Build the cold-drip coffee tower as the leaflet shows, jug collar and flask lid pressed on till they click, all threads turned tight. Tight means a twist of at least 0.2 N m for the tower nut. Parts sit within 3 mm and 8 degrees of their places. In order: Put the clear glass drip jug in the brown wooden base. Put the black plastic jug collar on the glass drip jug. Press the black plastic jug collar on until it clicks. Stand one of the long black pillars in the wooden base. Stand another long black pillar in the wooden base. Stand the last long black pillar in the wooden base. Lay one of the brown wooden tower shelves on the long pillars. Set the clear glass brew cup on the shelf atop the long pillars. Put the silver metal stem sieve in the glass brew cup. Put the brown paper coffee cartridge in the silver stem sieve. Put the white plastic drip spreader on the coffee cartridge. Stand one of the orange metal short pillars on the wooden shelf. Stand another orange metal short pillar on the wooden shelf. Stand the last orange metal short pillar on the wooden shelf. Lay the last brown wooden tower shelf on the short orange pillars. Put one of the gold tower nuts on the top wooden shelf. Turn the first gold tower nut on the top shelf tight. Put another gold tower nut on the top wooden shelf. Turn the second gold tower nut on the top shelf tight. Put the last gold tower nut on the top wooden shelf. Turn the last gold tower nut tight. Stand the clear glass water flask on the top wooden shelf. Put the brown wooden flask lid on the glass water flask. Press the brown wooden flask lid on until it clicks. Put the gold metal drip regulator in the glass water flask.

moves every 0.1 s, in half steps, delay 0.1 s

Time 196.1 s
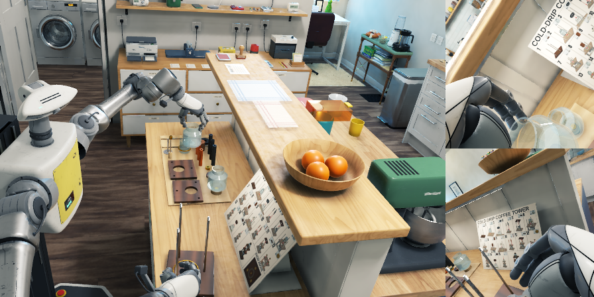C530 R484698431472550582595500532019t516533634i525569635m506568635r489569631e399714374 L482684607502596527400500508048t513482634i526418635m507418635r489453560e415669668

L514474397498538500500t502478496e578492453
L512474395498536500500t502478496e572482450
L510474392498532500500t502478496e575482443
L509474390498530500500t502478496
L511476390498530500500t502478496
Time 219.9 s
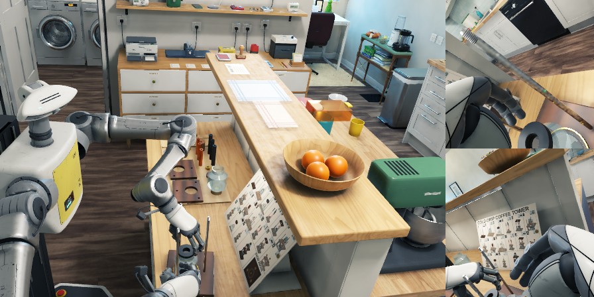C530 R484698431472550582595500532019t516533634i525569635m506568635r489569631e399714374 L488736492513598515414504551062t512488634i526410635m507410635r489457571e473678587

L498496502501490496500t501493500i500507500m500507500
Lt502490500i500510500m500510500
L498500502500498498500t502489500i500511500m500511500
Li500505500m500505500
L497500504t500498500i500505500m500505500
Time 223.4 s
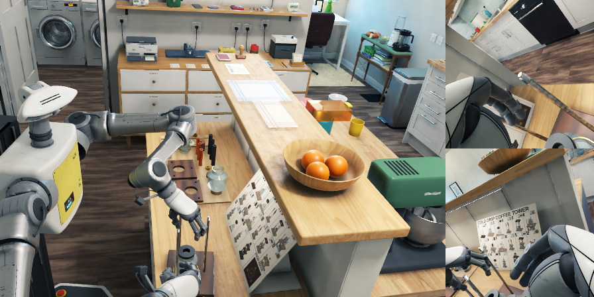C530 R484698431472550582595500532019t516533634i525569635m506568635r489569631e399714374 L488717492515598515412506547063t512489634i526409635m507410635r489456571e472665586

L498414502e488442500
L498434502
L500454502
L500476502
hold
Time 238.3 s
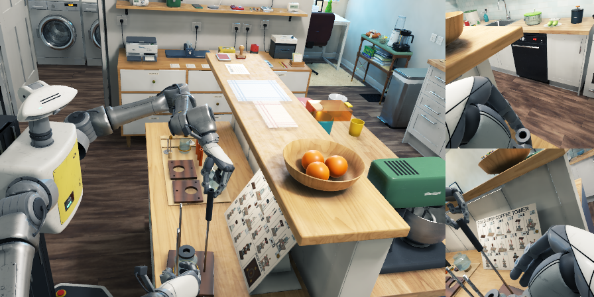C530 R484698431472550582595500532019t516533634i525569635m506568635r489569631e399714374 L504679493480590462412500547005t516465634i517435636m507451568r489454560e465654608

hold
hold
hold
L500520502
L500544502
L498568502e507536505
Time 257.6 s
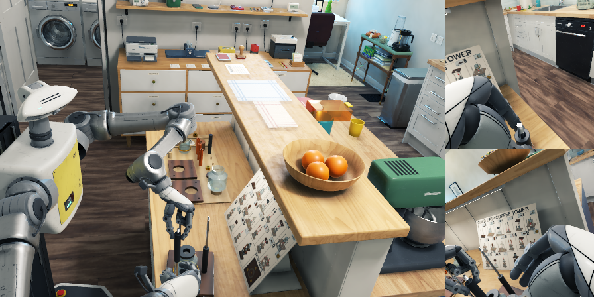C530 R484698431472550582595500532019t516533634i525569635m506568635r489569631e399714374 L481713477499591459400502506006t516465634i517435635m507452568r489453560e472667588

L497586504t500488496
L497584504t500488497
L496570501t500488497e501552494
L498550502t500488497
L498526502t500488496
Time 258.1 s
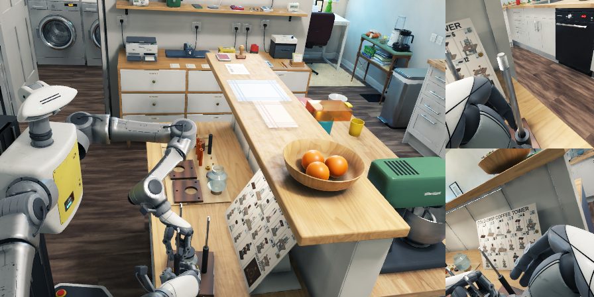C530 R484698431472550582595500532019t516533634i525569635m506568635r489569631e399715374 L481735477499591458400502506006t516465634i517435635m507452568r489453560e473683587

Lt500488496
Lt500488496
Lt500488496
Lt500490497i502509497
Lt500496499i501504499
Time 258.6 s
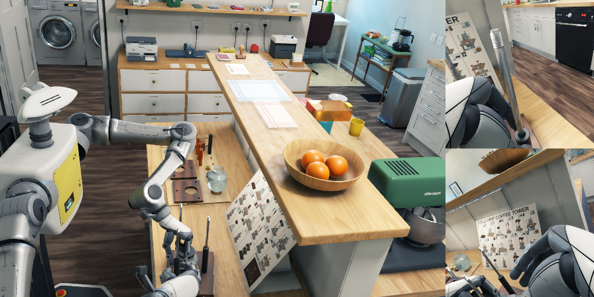C530 R484698431472550582595500532019t516533634i525569635m506568635r489569631e399715374 L481739477499591458400502506006t516465634i517435635m507452568r489453560e473686587

L498498502t500501500i500499500
L498496502
Lt500501500i499499500
Lt500501500
Lt500502500i500498500
L497496504t499506500i500493500m500500502r500501503
L497492504t499509500i500490500m500501505r500501505
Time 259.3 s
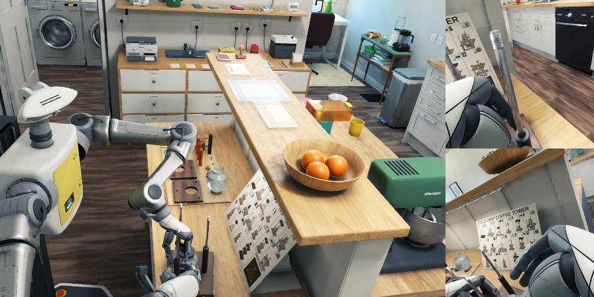C530 R484698431472550582595500532019t516533634i525569635m506568635r489569631e399715374 L481738477499591458400502506009t516467634i517432635m507452568r489453560e473686587

L498474502m500501504r500501506
L498452502m500501508r500501506
L498424502r500501505e500444502
L498402502m500500506r500502504e498428502
L498390502e494420501
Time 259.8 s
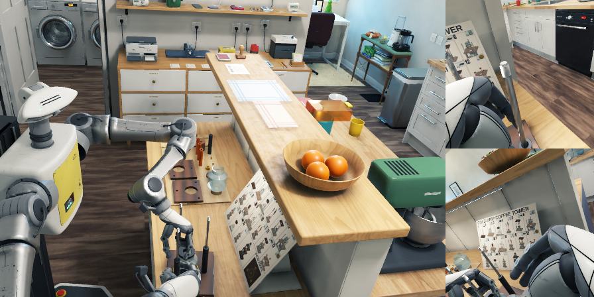C530 R484698431472550582595500532019t516533634i525569635m506568635r489569631e399715374 L481729477499591458400502506022t514476634i517422635m507453577r489455568e473679587

L498386502m500500502r500501502e491422503
L500388502e488426500
L500390502e486428500
L499406508500498500500e485438506
L497424518
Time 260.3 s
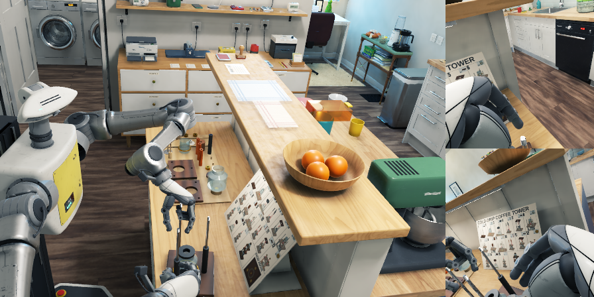C530 R484698431472550582595500532019t516533634i525569635m506568635r489569631e399715374 L481700477499591458400502506023t514476634i517422635m507453580r489457572e470659588

L501446545500496500500
L505466574500492500500
L509484599500490500500
L510494609500490500500e477502596
L509502613500490500500e471506601
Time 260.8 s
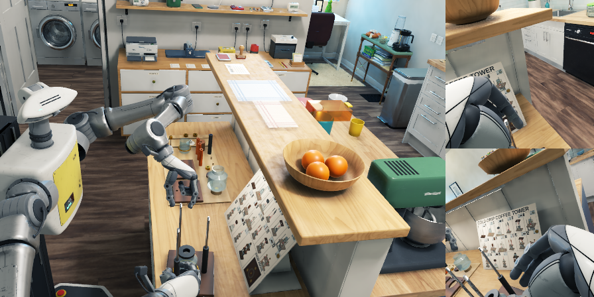C530 R484698431472550582595500532019t516533634i525569635m506568635r489569631e399715374 L483688491501591458400502500023t514476634i517422635m507453580r489457572e466652601

L507510612502490500500e466512602
L507514610502488500500e461514597
L509516611502488500500
L509518613500488502500
L508518608500486502500
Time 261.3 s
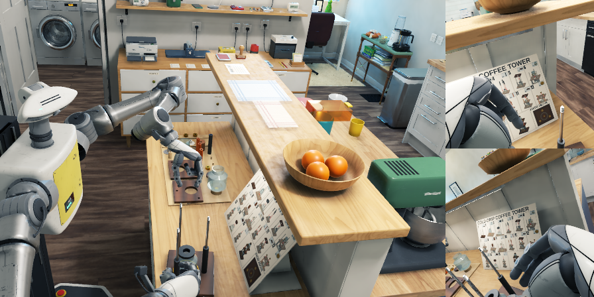C530 R484698431472550582595500532019t516533634i525569635m506568635r489569631e399715374 L485690520506591458400502491023t514476634i517422635m507453580r489457572e456654628

L505516586502488500500
L503512559502492500500
L503508545502494500500
L502506541502494500500e484528528
L502506541500494500500e512604514
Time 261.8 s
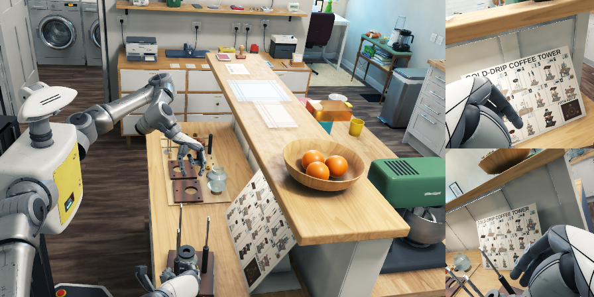C530 R484698431472550582595500532019t516533634i525569635m506568635r489569631e399715374 L487694540509591459402502482023t514476634i517422635m507453580r489457572e444658645

L503510547500494500500e537688494
L505514557500492500500e537726467
L506516566500490500500e522708449
L503516571500486500500e507674442
L503520585502484500500e482628471
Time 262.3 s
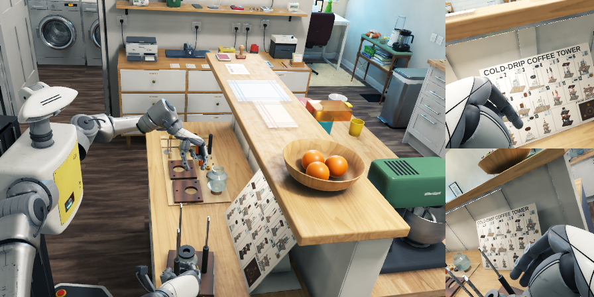C530 R485698431472550582595500532019t516533634i525569635m506568635r489569631e399715374 L489696553512591459403502476023t514476634i517422635m507453580r489457572e449700642

L507524600502482500500e456582511
L507526610502480500500e434542551
L507526614502480500500e412496588
L506526610502480500500e395458607
L506524610500480500500e388448600
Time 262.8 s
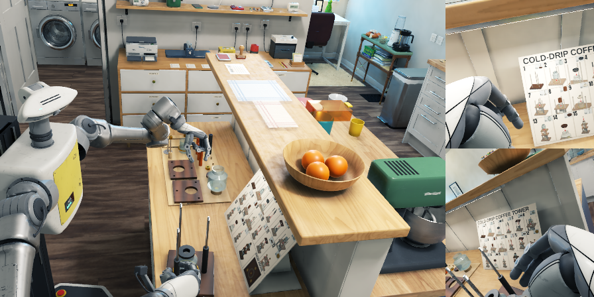C530 R484698431472550582595500532019t516533634i525569635m506568635r489569631e399715374 L491703579517591461408501461023t514476634i517422635m507453580r489457572e435719649

L506522608500480500500e400472572
L508524608500480500500
L508526606500480500500
L508526608500480500500
L506526608500482500500
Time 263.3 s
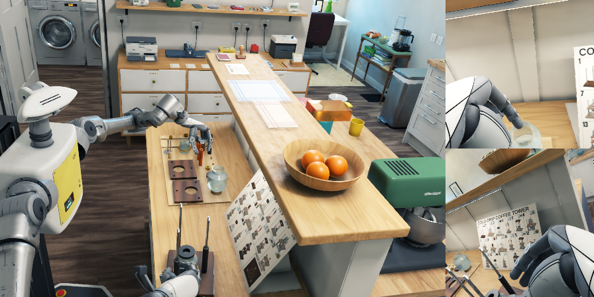C530 R484698431472550582595500532019t516533634i525569635m506568635r489569631e399715374 L494709608523591465416500445023t514476634i517422635m507453580r489457572e409713667

L506526608500482498500
L506526608502482498500
L508526606502482500500
L508526606502484500500e468524499
L508528606500484500500e475532494
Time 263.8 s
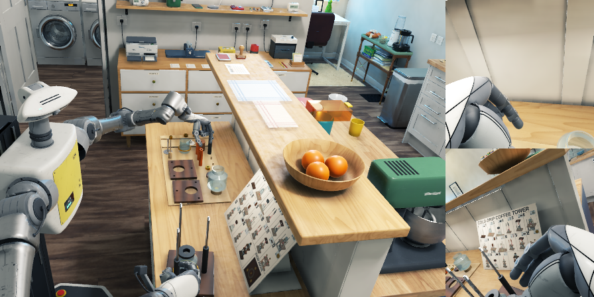C530 R484698431472550582595500532019t516533634i525569635m506568635r489569631e399715374 L496716636528591469426500433023t514476634i517422635m507453580r489457572e394716671

L506528608500484500500
L506528608500486498500
L506526606502488498500
L506528606502488500500
L506526606500488500500
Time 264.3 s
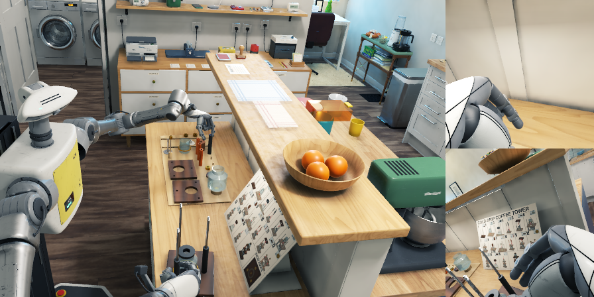C530 R484698431472550582595500532019t516533634i525569635m506568635r489569631e399715374 L498723665532591472434500425023t514476634i517422635m507453580r489457572e387721670

L506528604500488498500
L505528600502488498500
L505526590502490500500
L502524565502492500500
L500520540
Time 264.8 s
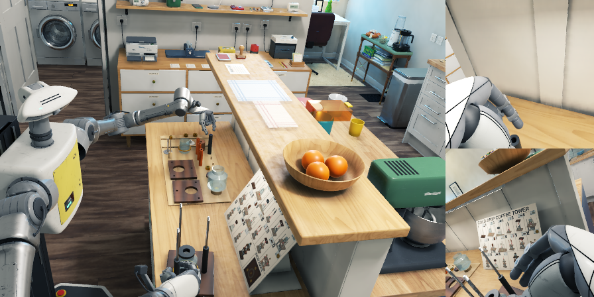C530 R484698431472550582595500532019t516533634i525569635m506568635r489569631e399715374 L500731692534591475442499419023t514476634i517422635m507453580r489457572e386721670

L500512516500496498500
hold
hold
hold
hold
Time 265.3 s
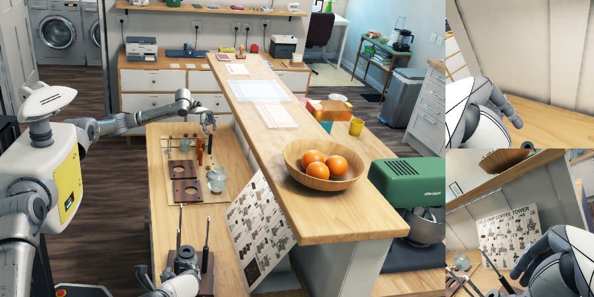C530 R484698431472550582595500532019t516533634i525569635m506568635r489569631e399715374 L500733698535591476444500417023t514476634i517422635m507453580r489457572e387722670

hold
L500498498
L501498496
hold
hold
hold
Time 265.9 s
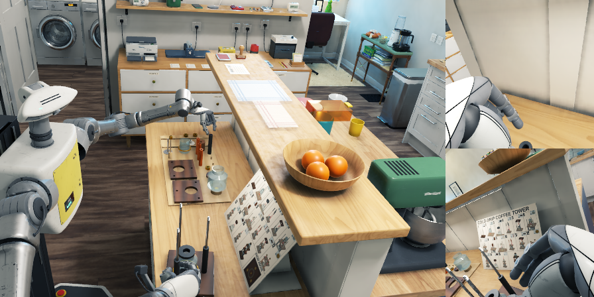C530 R484698431472550582595500532019t516533634i525569635m506568635r489569631e399715374 L500734697535591476444500417023t514476634i517422635m507453580r489457572e387722670

L498514500t501497500i500503500
L498528498t501496500i500505500
L498534500
L498526500t501497501i500504500
L496518499t500498500i500503499r500500499
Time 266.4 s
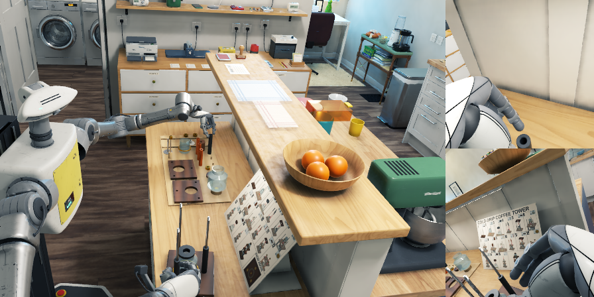C530 R484698431472550582595500532019t516533634i525569635m506568635r489569631e399715374 L501739697535591476444500417017t515473634i517426635m507453580r489457572e387724669

L498510500t500494499i500507498m500500498r500500497
L498502500t500499500i499500500m499500500r500500499
Lt500497499i500502500
Lt500502501i500497501m500500501r500500502
hold
Lt500501501i500500501
L498498500t501496500i500504500
L498500500t501494500
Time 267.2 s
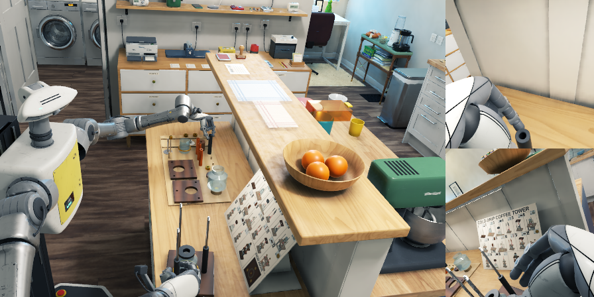C530 R484698431472550582595500532019t516533634i525569635m506568635r489569631e399715374 L500741697535591476444500417014t515470634i517428635m507453580r489457571e386726668

L498500500500502500500i500506500
Lt501495500
Lt500498499i500502499
Lt501493498i501506498m500500499r500500498
Lt501488496i502510496m500500496r500500497
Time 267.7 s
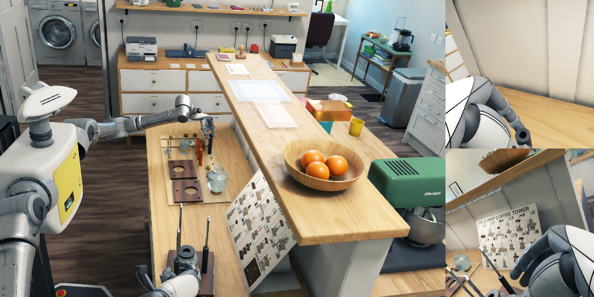C530 R484698431472550582595500532019t516533634i525569635m506568635r489569631e399715374 L500742697535591476443500418007t516466635i517433636m507453580r489457571e386726668

L498494500t501487496i502511496r500500497
L498474498t501487496i502512496m500500496r500500497
L497452495t501488497m500500497r500500497
L494440483500502500500t501488497m500500497r500500497e504468513
L493436465500504500500t501488497m500500497r500500497
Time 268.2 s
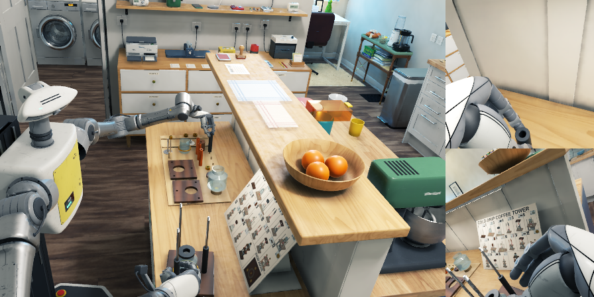C530 R484698432472550582595500532019t516533634i525569635m506568635r489569631e399715374 L500737697535591476443500418005t516464634i518434635m507453575r489456567e387724669

L491436438500508500500t501488496m500500497r500499497
L490438418500510500500t501488496m500500497r500499497
L488442403500512500500t501488496m500500497r500499497
L487446397500512502500t501488497m500499497
L487450397500512502500t501488497r500499498
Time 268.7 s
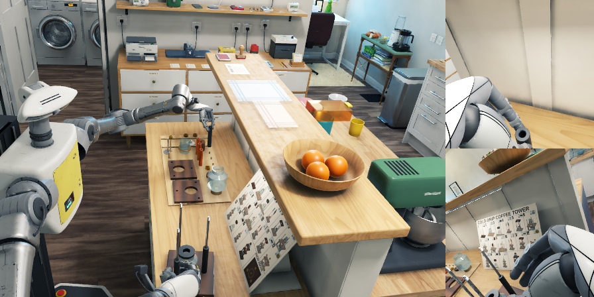C530 R484698431472550582595500532019t516533634i525569635m506568635r489569631e399715374 L499721680534591474438501422004t516464634i518434635m507453570r489455562e386718671

L487452397498514500500t501488497
L488454395498516500500t501488496m500499499r500498499
L486454393498516502500t501488496e528472504
L486456393498518502500t501488496
L486458393498518502500t501488496
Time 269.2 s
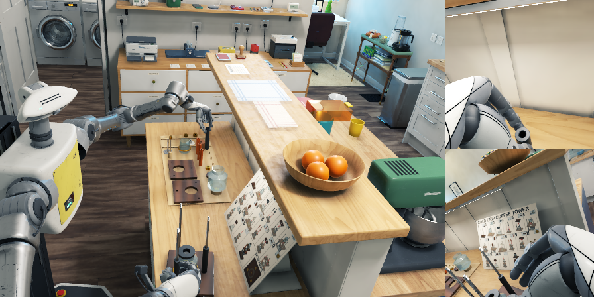C530 R484698431472550582595500532019t516533634i525569635m506568635r489569631e399715374 L496709652530591471429501429005t516464634i518434635m507451568r489453560e391714672

L488458393498520500500t501488496
L488460393498520500500t501488497
L488462393498520500500t501488497
L488462393498520502500t501488497
L486462391498522502500t501488496
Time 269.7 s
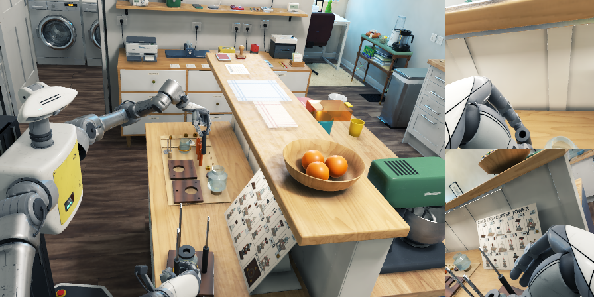C530 R484698431472550582595500532019t516533634i525569635m506568635r489569631e400715374 L493699624525591466419501442005t516464634i518434635m507451567r489453560e402706671

L486462391498522500500
L487462389498522500500e566458480
L488464391498522500500e564444475
L488464393498522500500
L486466391498522500500
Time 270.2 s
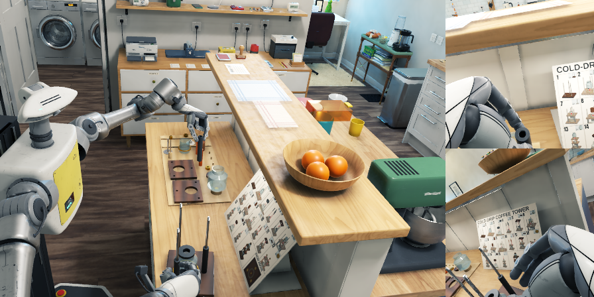C530 R484698431472550582595500532019t516533634i525569635m506568635r489569631e400715374 L490690595518591463409500458005t516464634i518434635m507451567r489453560e418695667

L487468389498520500500e576452455
L488468391498518500500e575448449
L486466393498518500500e578460441
L486468391498518500500e572454436
L486470391498518500500e567452433
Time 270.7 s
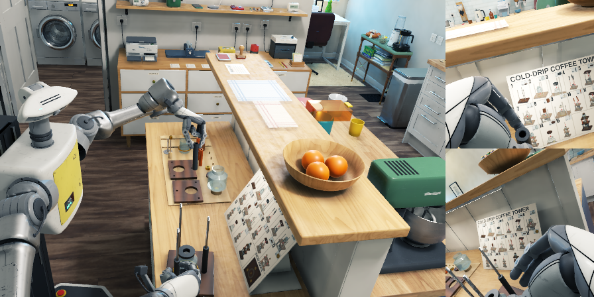C530 R484698431472550582595500532019t516533634i525569635m506568635r489569631e399715374 L487682566511591460404501474005t516464634i518434635m507451567r489453560e439683654

L486470391498516500500e568460423
L486470391498514500500e558446422
L487474389498514500500e553448419
L484474390498512500500
L484478390498512500500
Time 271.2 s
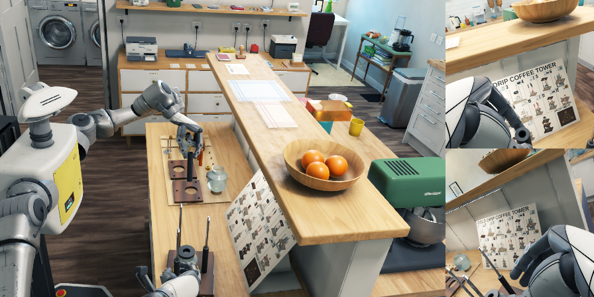C530 R484698431472550582595500532019t516533634i525569635m506568635r489569631e399715374 L484675536506591459401500487005t516464634i518434635m507451567r489453560e456669634

L486484393498510500500
L489490401498510500500
L491500428
L493508454498504500500
L495508481
